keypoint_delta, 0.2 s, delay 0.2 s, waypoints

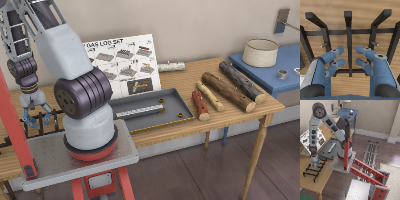R -467 677 869, 0 100 0, -93 0 -36, 28, tips 18 -22 146, 18 22 147, -18 22 146, -18 -22 146. Base. Camera 750, -1 56 83, 100 2 0

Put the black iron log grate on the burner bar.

R500520499495499500504499503t500500500i500500500m500500501r500499500 B500499500
